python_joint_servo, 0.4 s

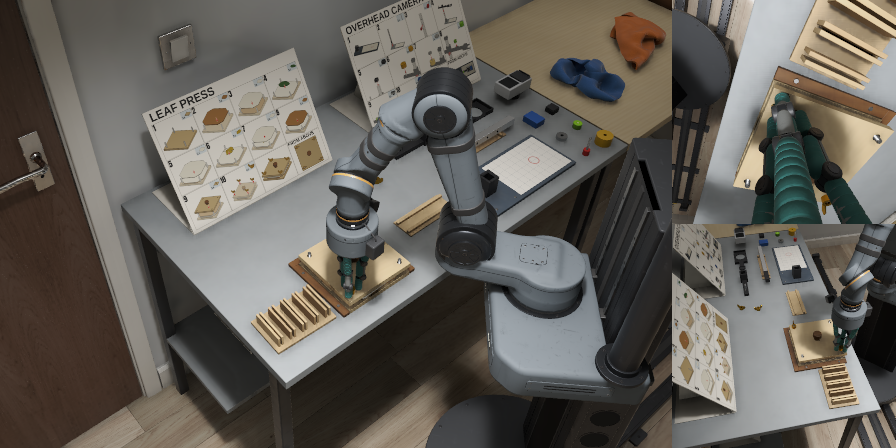R joints 10 -4 8 144 -9 33 -125, 427 -52 863, 0 0 -100, 94 35 0, 18. Torso joints 691. Base. Camera 376 953 2057, 6 -70 -71, -100 -9 1
arm.servo_j([0.183, -0.077, 0.143, 2.512, -0.149, 0.569, -2.175])
arm.gripper.move(0.018)
torso.move(0.691)
base.move(0.000, 0.000, 0.000)

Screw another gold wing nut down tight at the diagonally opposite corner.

arm.servo_j([0.117, 0.033, 0.140, 2.518, -0.142, 0.554, -1.810])
arm.gripper.move(0.009)
